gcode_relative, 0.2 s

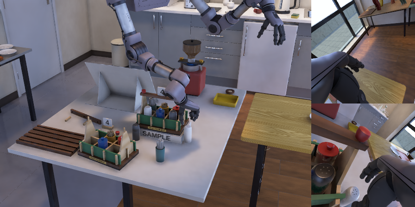R 443 -111 125, 0 0 -100, 10 100 0, 53, tips 15 13 124, 24 81 125, 5 81 126, -11 40 66, -27 38 59. L 573 328 477, -9 -16 -98, -98 16 7, 96, tips 15 12 123, 26 -105 124, 5 -106 125, -16 -106 122, -40 -102 103. Base. Camera 1451 -1248 966, -66 60 -44, 68 74 -1

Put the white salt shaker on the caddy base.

T1 G91 G1 X-1.1 Y0.9 Z-9.6 A0.0 B0.1 C1.2 S53.2
